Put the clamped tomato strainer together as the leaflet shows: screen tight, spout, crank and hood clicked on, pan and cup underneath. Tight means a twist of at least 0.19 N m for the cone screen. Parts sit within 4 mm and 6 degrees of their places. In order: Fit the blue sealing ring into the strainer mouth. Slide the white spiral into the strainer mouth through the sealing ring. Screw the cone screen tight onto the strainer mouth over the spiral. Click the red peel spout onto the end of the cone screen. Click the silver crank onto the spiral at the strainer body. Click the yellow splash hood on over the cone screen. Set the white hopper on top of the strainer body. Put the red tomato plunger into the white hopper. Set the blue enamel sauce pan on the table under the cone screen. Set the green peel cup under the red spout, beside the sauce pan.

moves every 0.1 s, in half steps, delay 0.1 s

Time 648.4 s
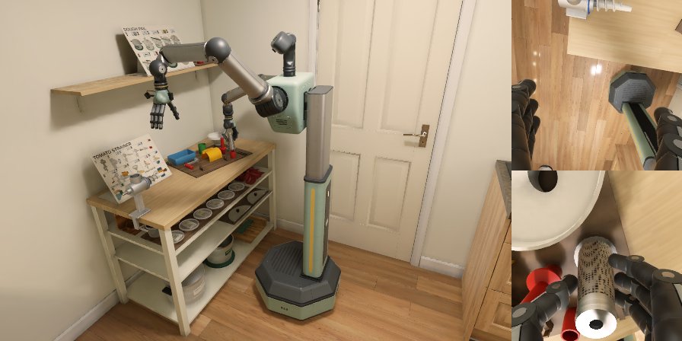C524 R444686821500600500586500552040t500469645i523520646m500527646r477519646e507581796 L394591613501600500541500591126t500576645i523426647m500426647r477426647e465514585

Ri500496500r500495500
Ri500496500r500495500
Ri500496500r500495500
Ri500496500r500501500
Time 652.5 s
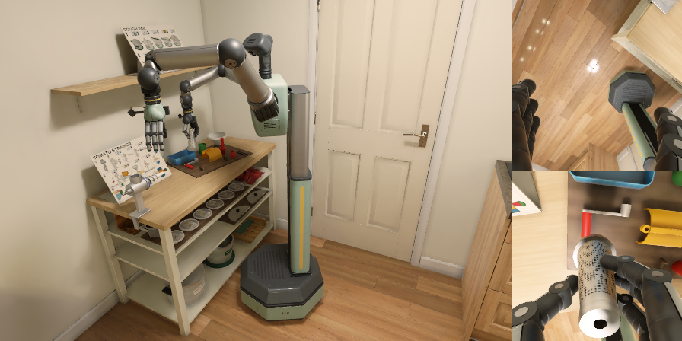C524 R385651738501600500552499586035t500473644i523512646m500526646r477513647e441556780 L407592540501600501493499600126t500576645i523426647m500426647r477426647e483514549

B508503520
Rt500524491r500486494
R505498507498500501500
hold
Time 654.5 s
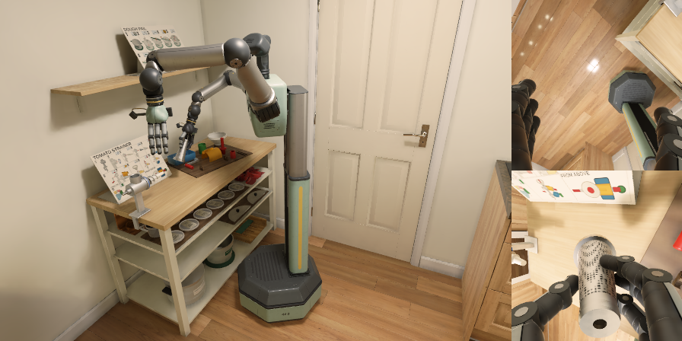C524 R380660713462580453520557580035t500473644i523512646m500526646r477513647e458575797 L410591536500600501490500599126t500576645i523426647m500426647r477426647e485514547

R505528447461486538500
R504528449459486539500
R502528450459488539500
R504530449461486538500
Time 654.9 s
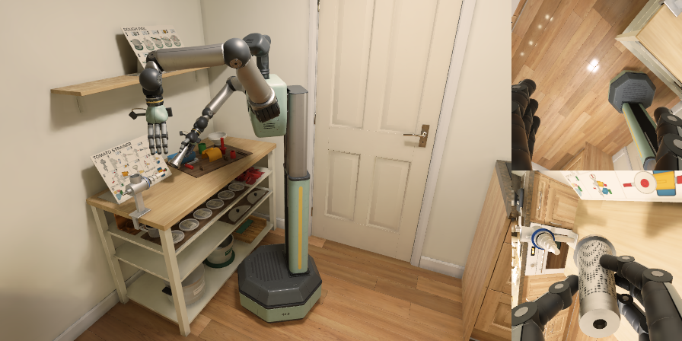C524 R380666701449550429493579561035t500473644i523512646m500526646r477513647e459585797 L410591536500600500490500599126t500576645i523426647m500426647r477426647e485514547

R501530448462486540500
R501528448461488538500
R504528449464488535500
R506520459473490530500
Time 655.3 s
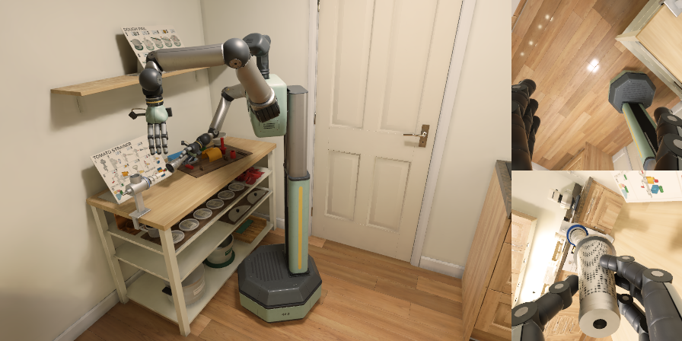C524 R380672690448514415465587535035t500473644i523512646m500526646r477513647e449603787 L409591536500600500490500599126t500576645i523426647m500426647r477426647e485514547

R506514472480492521500
R503504486489496511500
hold
hold
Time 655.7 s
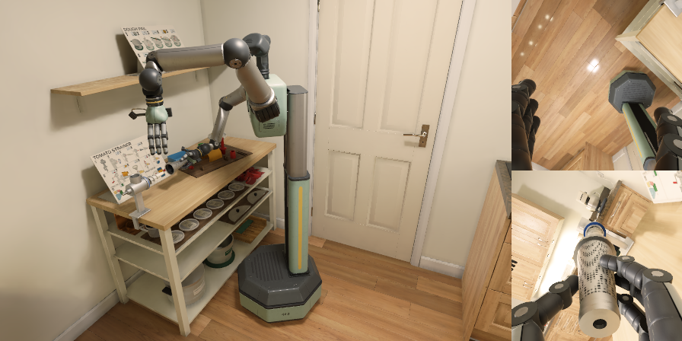C524 R380673686451501413455586526035t500473644i523512646m500526646r477513647e447612781 L410591535500600500490500599126t500576645i523426647m500426647r477426647e485514547

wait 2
R502500499
hold
R502498499
hold
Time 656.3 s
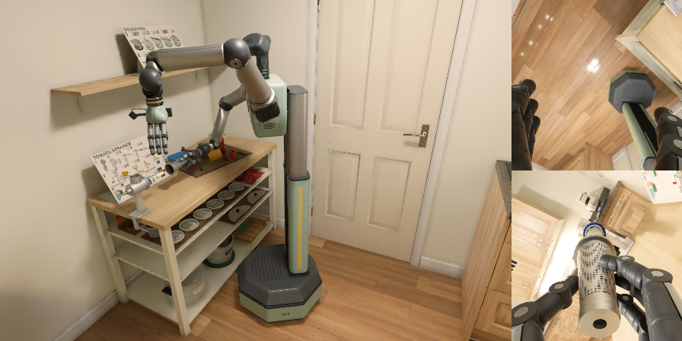C524 R380674686451501413456586526035t500473644i523512646m500526646r477513647e447612781 L410591535500600500490500599126t500576645i523426647m500426647r477426647e485514547

hold
R492496484
R483494466502502499500
R475494452
R470494445503502501500
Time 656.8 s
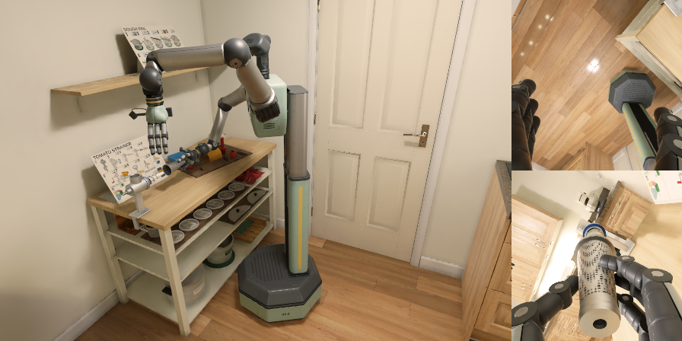C524 R376673680450502413456586527035t500473644i523512646m500526646r477513647e444613778 L410591536500600500490500599126t500576645i523426647m500426647r477426647e485514547

R470494445
R474496448
R475498452
R475496452
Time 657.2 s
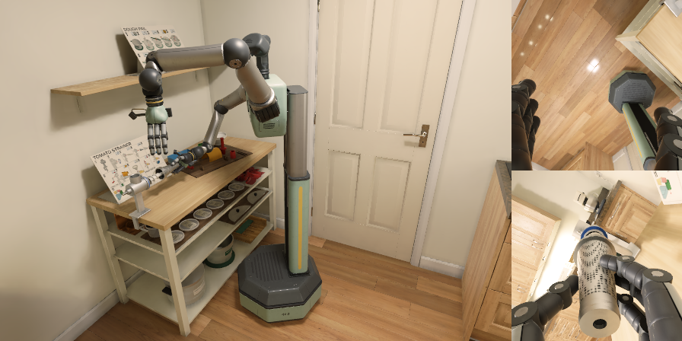C524 R369673668450502414456585528035t500473644i523512646m500526646r477513647e439616770 L410591535500600500490500599126t500576645i523426647m500426647r477426647e485514547

R475496452
R474496450
R474498448
R475498452
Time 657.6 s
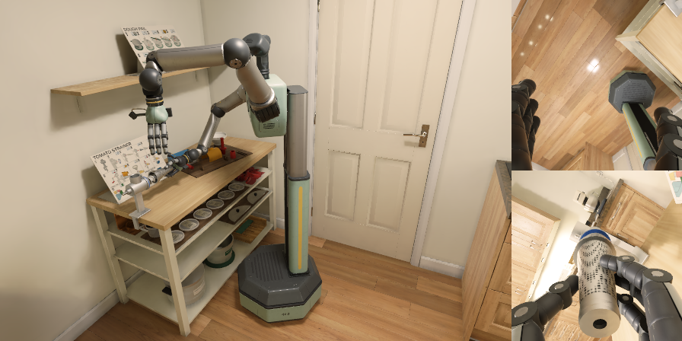C524 R363673656450503414456585528035t500473644i523512646m500526646r477513647e434619762 L410591535500600500490500599126t500576645i523426647m500426647r477426647e485514547

R478496459e478504459
R484496470
R494496483
hold
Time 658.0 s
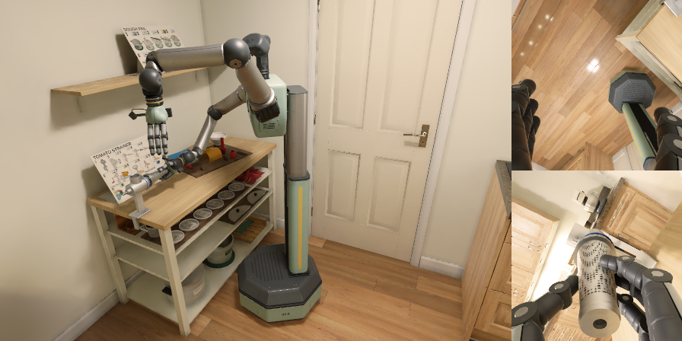C524 R359673649450503414456585528035t500473644i523512646m500526646r477513647e431619755 L410591535500600501490499599126t500576645i523426647m500426647r477426647e485514547

R503498501500500500500
hold
R501498502
R500500500
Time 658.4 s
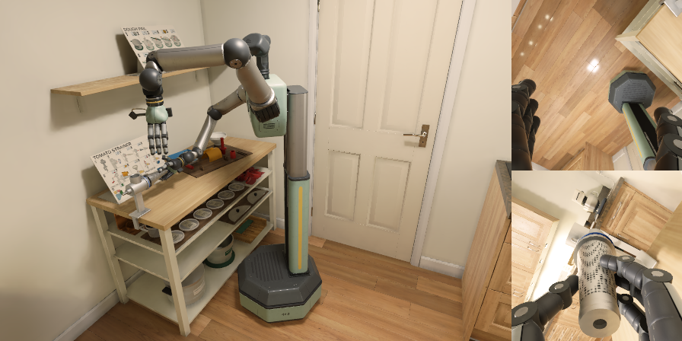C524 R359673649450503414456585528035t500473644i523512646m500526646r477513647e431619755 L410591535500600501490500599126t500576645i523426647m500426647r477426647e485514547

R499502498
R498500494498498501500
R497498493
R497498493500500500500
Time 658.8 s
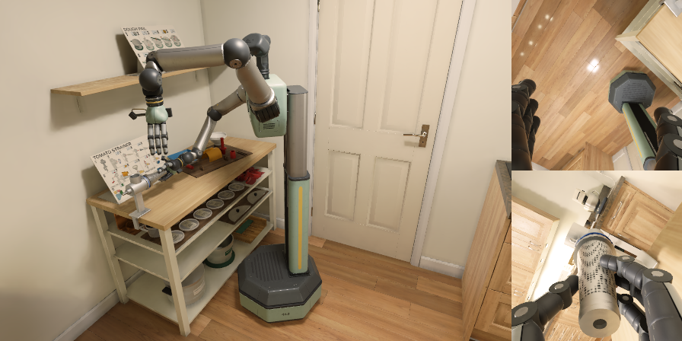C524 R358673648450502413456585527035t500473644i523512646m500526646r477513647e430620753 L410591535500600501490499599126t500576645i523426647m500426647r477426647e485514547

R497498493
R503498501
hold
hold
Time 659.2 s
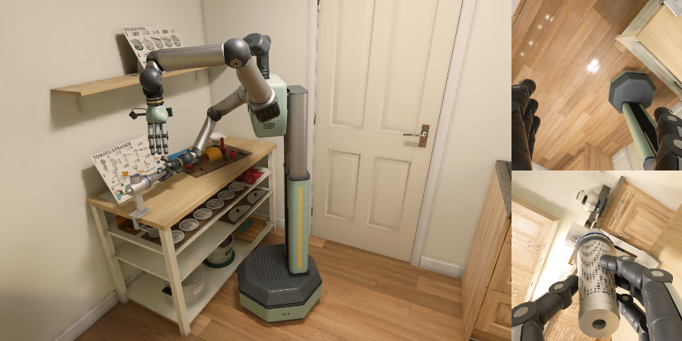C524 R358673647450503413456585528035t500473644i523512646m500525646r477513646e430620753 L410591535500600501490500599126t500576645i523426647m500426647r477426647e485515547

hold
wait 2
R501498502488500481500
R501498502476500460500
R501498502466500440500
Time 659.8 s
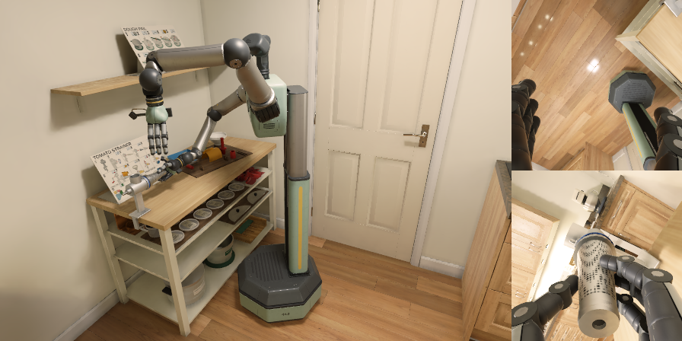C524 R358673647451503413465591523035t500473644i523512646m500525646r477513646e431621754 L410591535500600501490500599126t500576645i523426647m500426647r477426647e485514547

R501498502458498424500
R501498502453498415500
R501498502452500414500
R500498500452500414500
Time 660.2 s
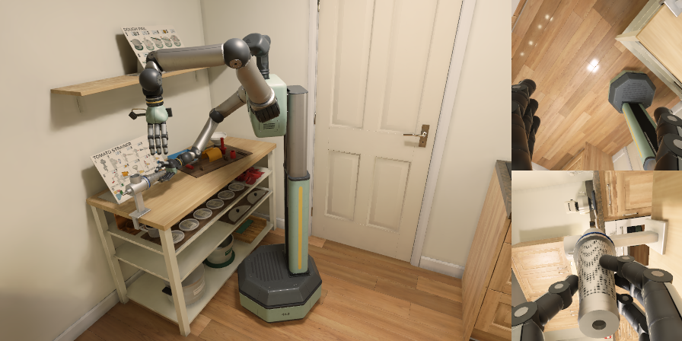C524 R358673647453502412522597491035t500473644i523512646m500525646r477513646e435626756 L410591535500600501490499599126t500576645i523426647m500426647r477426647e485515547

R502498499453500415500t500523492i500487495m500484495
R502498499452500414500
R500498500452498414500e514522492
R502498499453498415500
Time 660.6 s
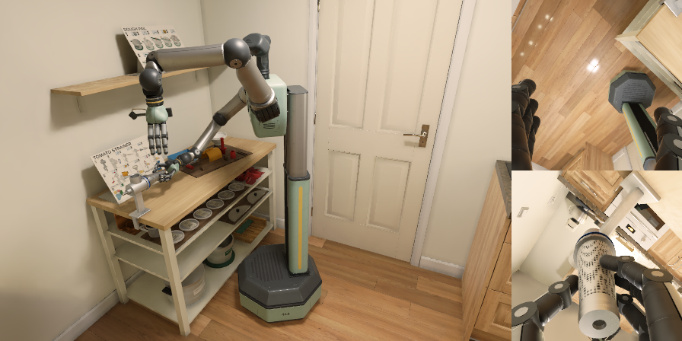C524 R358673647455500411575555462035t500473644i523512646m500525646r477513646e439631755 L410591535500600501490499599126t500576645i523426647m500426647r477426647e485515547

R502498499452500414500
R502498499452500414500
R502498499452498414500
R502498499453498415500
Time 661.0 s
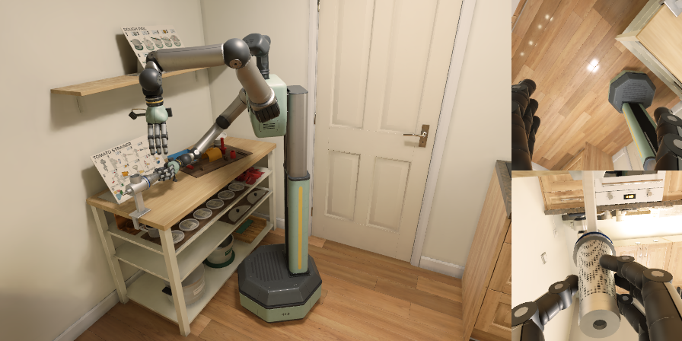C524 R358673647455497411588482456035t500473644i523512646m500525646r477513646e445637754 L410591535500600501490500599126t500576645i523426647m500426647r477426647e485515547

R502498499450500414500
R501498497453500415500
R501498497452498414500
R501498497452498414500e518520485
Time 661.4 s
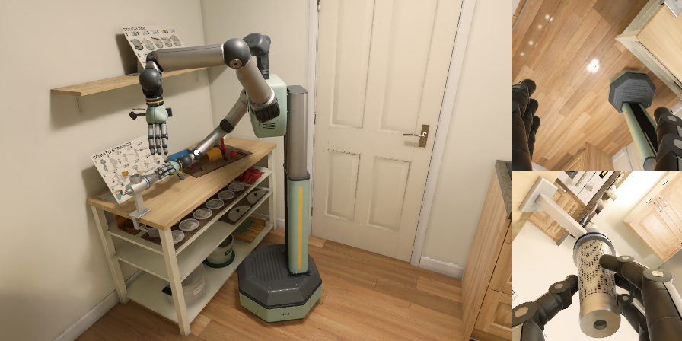C524 R358673647453495412555420476035t500473644i523512646m500525646r477513646e451643752 L410591535500600501490500599126t500576645i523426647m500426647r477426647e485515547

R501498497452500414500
R501498497452500414500
R501498497453498415500
R501498497453498415500
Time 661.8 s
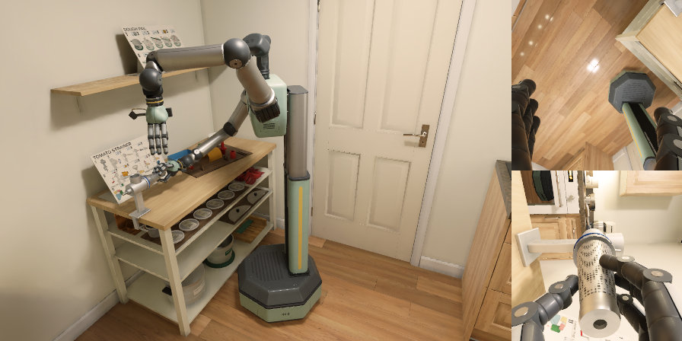C524 R358673647450494414492401511035t500473644i523512646m500525646r477513646e456648749 L410591535500600501490500599126t500576645i523426647m500426647r477426647e485515547

R503498497452500414500
R502498495452500414500
R502498495453498415500
R502496495452498414500e510512477
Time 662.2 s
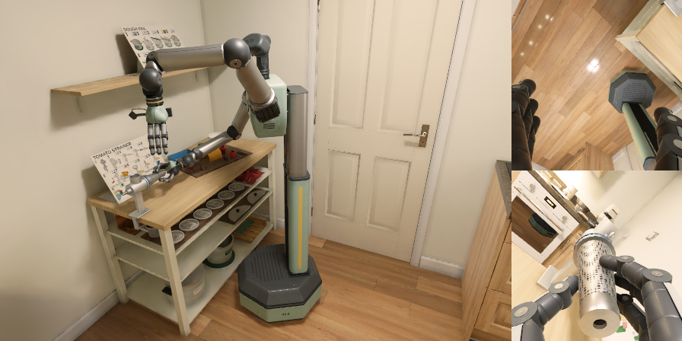C524 R358673647448497415436436542035t500473644i523512646m500525646r477513646e461652744 L410591535500600501490500599126t500576645i523426647m500426647r477426647e485515547

R502496495452498414500
R502496495453498415500
R502496495453498415500
R502496495452498414500
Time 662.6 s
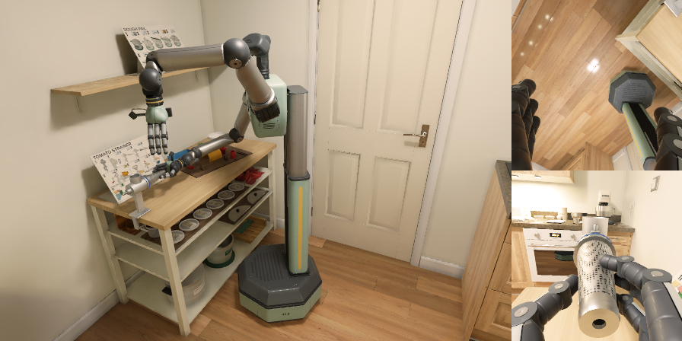C524 R358673647448500415415506552035t500473644i523512646m500525646r477513646e464655739 L410591536500600500490500599126t500576645i523426647m500426647r477426647e485515547

R502496495453498417500
R502496495462498433500
R502496495473498452500
R502494495486500475500
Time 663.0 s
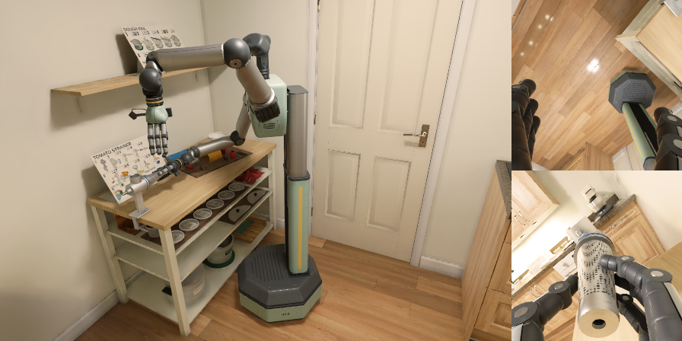C524 R358674648449502414435564540035t500473644i523512646m500525646r477513646e466657733 L410591535500600501490500599126t500576645i523426647m500426647r477426647e485514547

R502496495495500493500
hold
hold
Rt500512497i500493498m500492498r500492497
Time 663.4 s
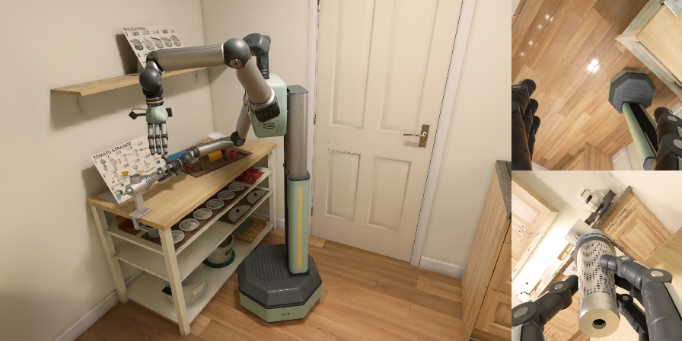C524 R358674647449502414440571537039t500471645i523513647m500527647r477514647e466657733 L410591535500600501490500599126t500576645i523426647m500426647r477426647e485514547

Rt500499500i500499500m500499500r500499500
Ri500501500m500501500r500501500
hold
Rt500499500i500501500m500501500r500501500
R502496495i500501500r500501500
Rt500495500i500506500m500504500r500506500
Rt500491500i500514500m500509500r500514500
Rt500489500i500523499m500512500r500523499
Rt500492500i500521499m500508500
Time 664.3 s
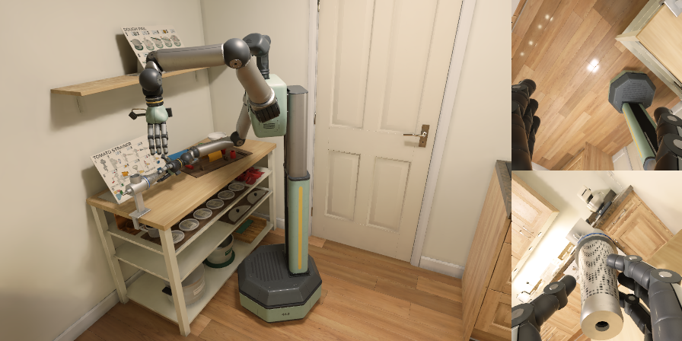C524 R358673646449502414440571537054t500464645i523526647m500535647r477527647e466657733 L410591535500600501490499599126t500576645i523426647m500426647r477426647e485515547

Rt500497500i500510500m500502500r500509500
Ri500501500m500498500r500501500
R501498504506500510500t500502501m500497500
R503498501515500528500t500502500m500497500
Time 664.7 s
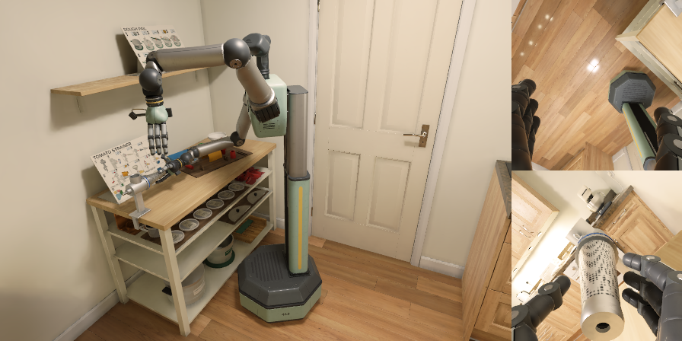C524 R358673647449502414438568539058t500461645i523536646m500537647r477536646e465657733 L410591535500600501490499599126t500576645i523426647m500426647r477426647e485515547

R503498501528500551500t500502500e490492523
R503500503539500575500
R501500504546500587500
R501498504550500590500
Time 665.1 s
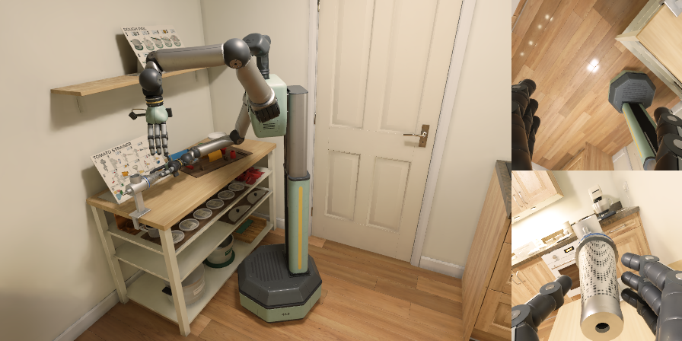C524 R358674646448500414415516551055t500463645i523535646m500535647r477535646e464655739 L410591535500600501490499599126t500576645i523426647m500426647r477426647e485515547

R501498504550500592500
R503500503550500590500
R503498501550500590500
R501498502550500590500
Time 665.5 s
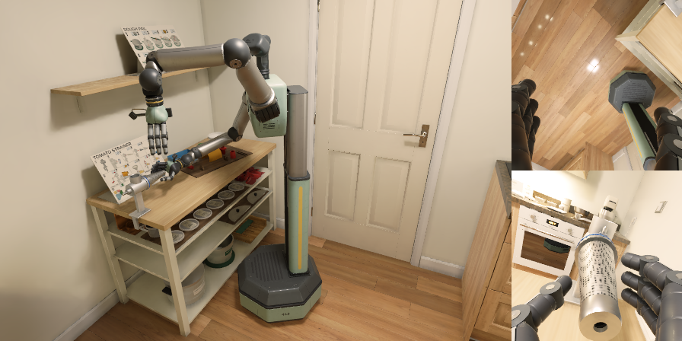C524 R358673647449497414432440542055t500463645i523535646m500535647r477535646e460651745 L410591535500600501490499599126t500576645i523426647m500426647r477426647e485515547

R501498504550500590500e471476524
R501500504550500590500
R501498504550500592500
R503498503551502590500
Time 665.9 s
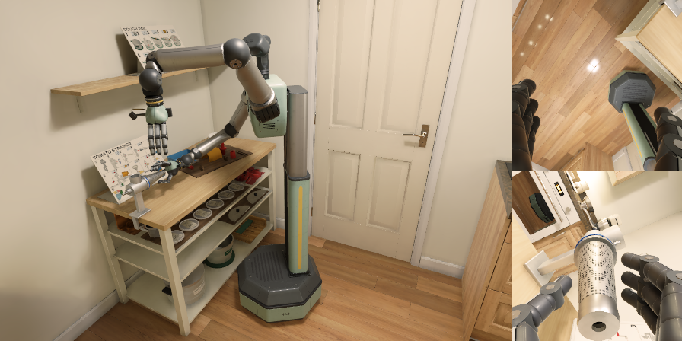C524 R358673647451496413490401510055t500463645i523535646m500535647r477535646e454646750 L410591535500600501490499599126t500576645i523426647m500426647r477426647e485515547

R503498501551502590500
R503498501550500590500
R501498502550500592500
R501500504551502590500
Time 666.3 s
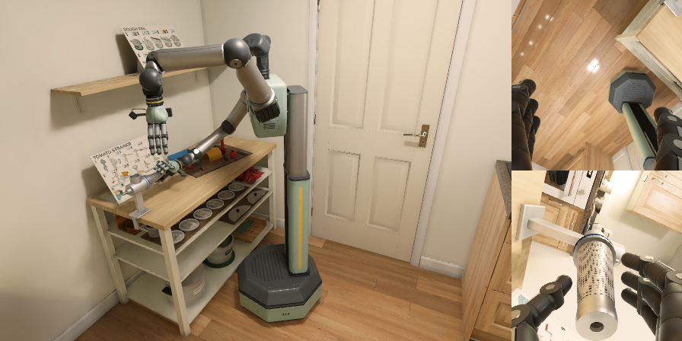C524 R358673647452497412555421473055t500463645i523535646m500535647r477535646e449642753 L410591535500600501490500599126t500576645i523426647m500426647r477426647e485515547

R503498503551502590500
R503496501550502590500e472472504
R503498501550502592500
R501500502550502590500
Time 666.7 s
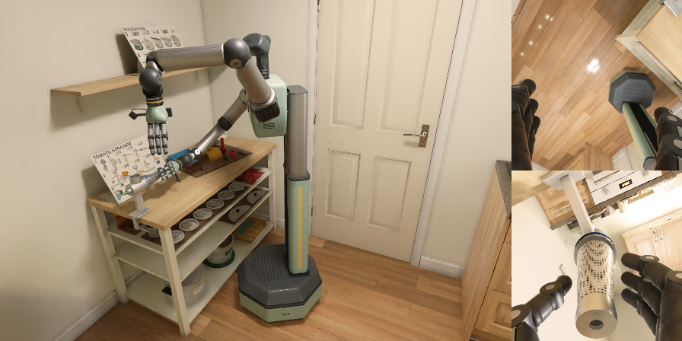C524 R358673646452498412587488453055t500463645i523535646m500535647r477535646e444636755 L410591535500600501490500599126t500576645i523426647m500426647r477426647e485514547

R501500502550502590500
R503498501550502590500
R503498503544502582500
R503498503534502562500
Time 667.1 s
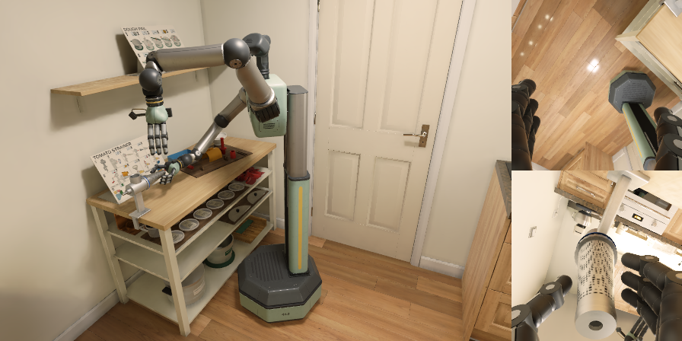C524 R358674647452498413569560460055t500463645i523535646m500535647r477535646e440632755 L410591535500600501490499599126t500576645i523426647m500426647r477426647e485514547

R503498501521500539500
R503498501508500516500
hold
hold
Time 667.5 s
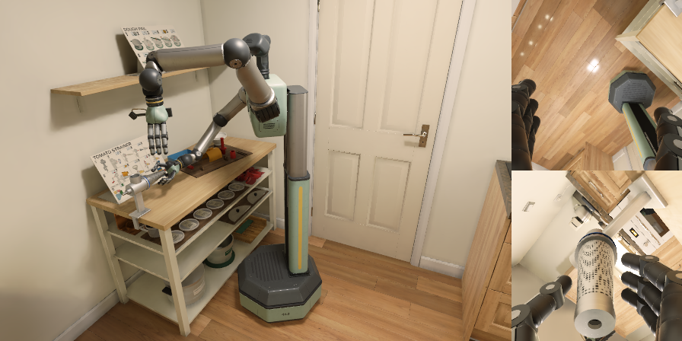C524 R358674647451498413558575467055t500463645i523535646m500535647r477535646e439631754 L410591535500600501490499599126t500576645i523426647m500426647r477426647e485514547

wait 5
Rt500503500i500497500m500496500r500497500
Rt500505500i500495500m500495500r500496500
Rm500495500r500496500
Rt500505500i500495500m500495500r500496500
Rt500505500i500495500m500495500r500496500
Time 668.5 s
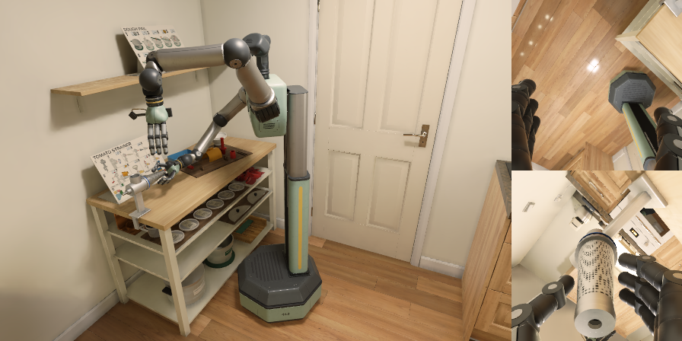C524 R358674647451498413558574466046t500466645i523531646m500531647r477532646e439631754 L410591535500600501490499599126t500576645i523426647m500426647r477426647e485514547

Rt500505500m500495500r500496500
Rt500505500i500496500m500495500r500496500
Rt500501500i500496500m500495500r500496500
Rt500499500i500496501m500499500r500496501
Ri500496501r500496501
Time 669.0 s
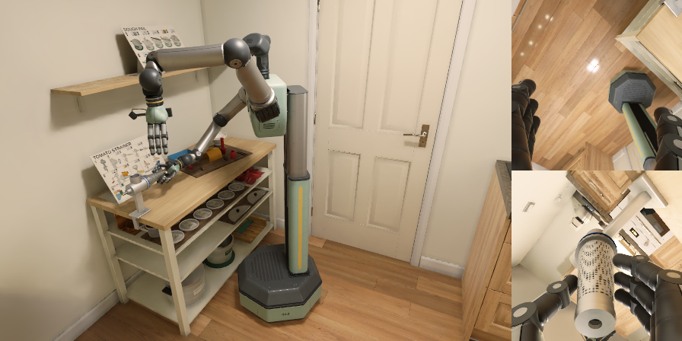C524 R358674647451498413558574467038t500470645i523524647m500526647r477525646e439631754 L410591535500600501490500599126t500576645i523426647m500426647r477426647e485514547

Ri500495500m500500499r500495500
Ri500494500r500494500
Ri500494500r500494500
Ri500494500r500494500
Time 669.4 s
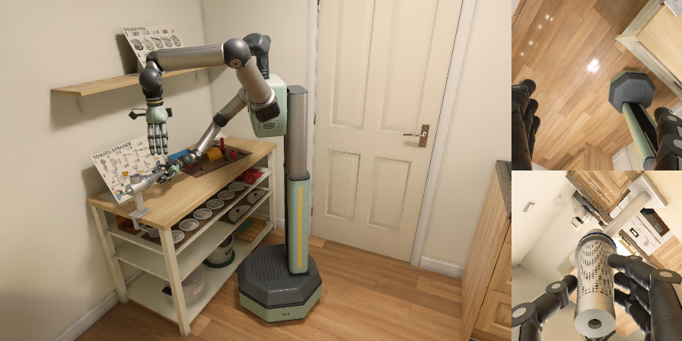C524 R358674647451498413558574466040t500469645i523518647m500527646r477519647e439631754 L410591535500600501490499599126t500576645i523426647m500426647r477426647e485514547

Ri500494500r500494500
Ri500494500r500494500
Ri500494500r500494500
R501496504t500505499i500497499m500498500r500497499
Rt500516495i500493496m500493498r500493496
Rt500526491i500488494m500488497r500488494
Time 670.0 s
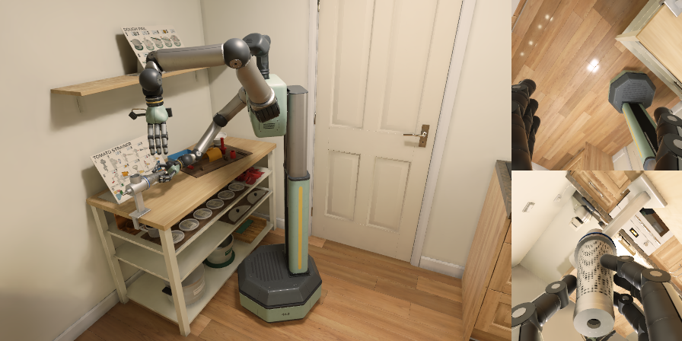C524 R358674647451499413558574467038t500470645i523513648m500526646r477514647e439631755 L410591535500600501490499599126t500576645i523426647m500426647r477426647e485514547

R501498502495500491500t500526490i500486493m500486496r500487494
R503498501486500475500t500526490i500485493m500485496
R503498501474500454500r500486494
R503498501462500433500
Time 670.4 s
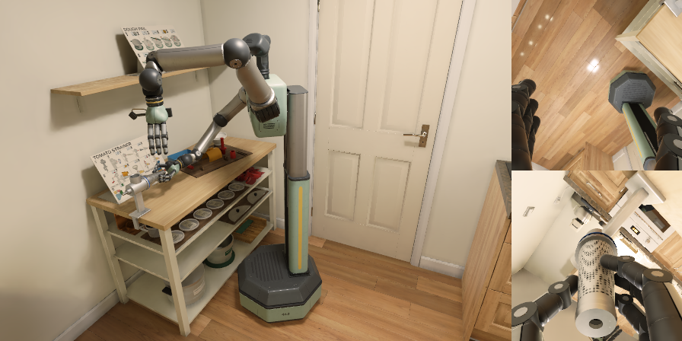C524 R358673647451499413567563462035t500473644i523513647m500525646r477513646e440632755 L410591535500600501490499599126t500576645i523426647m500426647r477426647e485514547

R503498501457500420500
R503496501454500419500
R503496501454500419500e513516495
R503496501453500417500
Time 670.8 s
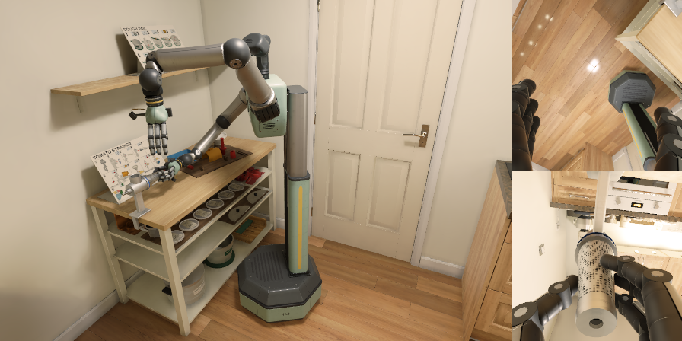C524 R358673647451498413587500451034t500473644i523513647m500525646r477513646e444636755 L410591535500600501490499599126t500576645i523426647m500426647r477426647e485514547

R503496501454500419500
R503496501454498419500
R503496501454498419500
R502496499456500418500
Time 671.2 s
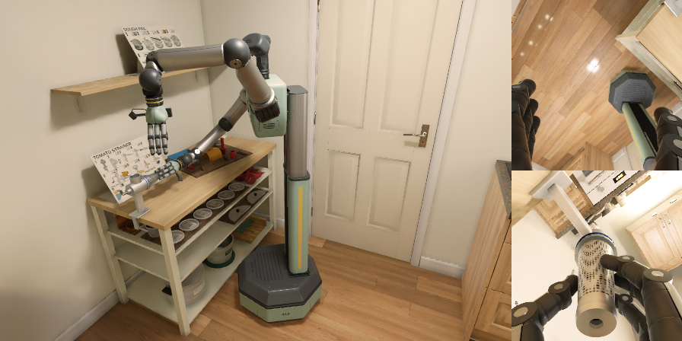C524 R358673647452498412567434465034t500473644i523513647m500525646r477512646e449640754 L410591535500600501490499599126t500576645i523426647m500426647r477426647e485514547

R502496499456500418500
R502496499454500419500
R502496499454498419500
R500496500454498419500
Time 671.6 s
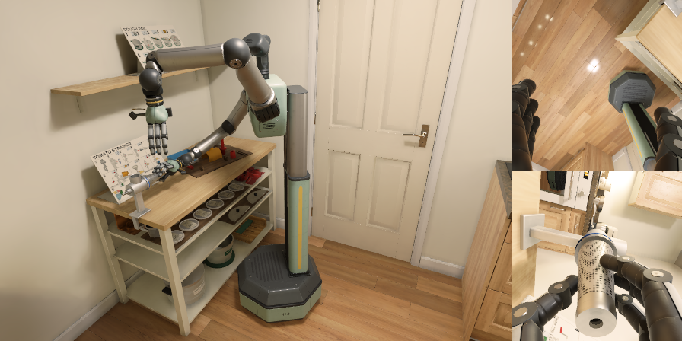C524 R358673647451498413512401495034t500473644i523512646m500525646r477512646e453645751 L410591535500600501490500599126t500576645i523426647m500426647r477426647e485514547

R502496499458498424500e509512486
R502496499464500434500i500485494m500485496r500487496
R502496499470500445500
R502496499475498456500
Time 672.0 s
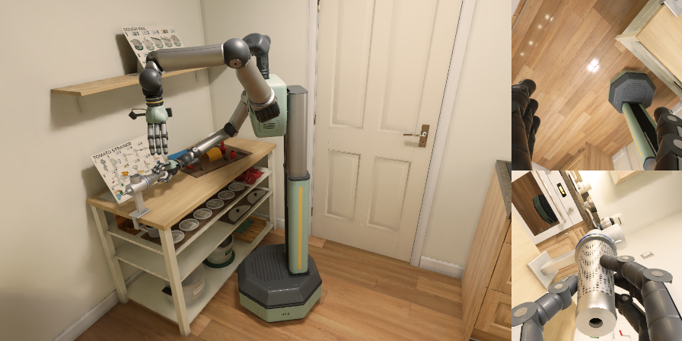C524 R357673647451499413460412524034t500473644i523512647m500525646r477512646e456648749 L410591535500600501490500599126t500576645i523426647m500426647r477426647e485514547

R502496499480498465500
R502496499481498467500
R502496499480498465500
R502496499480498465500
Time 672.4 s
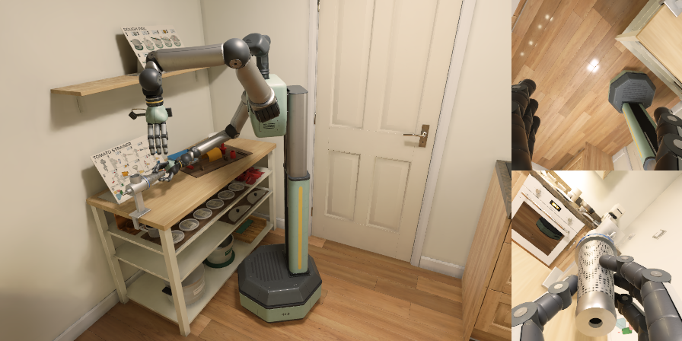C524 R357673647451498413437431537034t500473644i523512647m500525646r477512647e458650746 L410591535500600501490500599126t500576645i523426647m500426647r477426647e485514547

R502496499482498470500
R502496499488498479500
R502496499492498484500
R502496499493498488500
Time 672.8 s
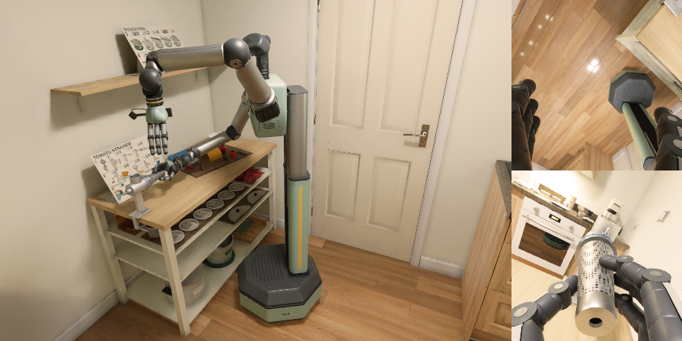C524 R357673647451499413425449543034t500473644i523511647m500525646r477513647e459651745 L410591535500600501490500599126t500576645i523426647m500426647r477426647e485514547

R502498499493500488500i500487494r500486494
R503498501501500502500
hold
hold
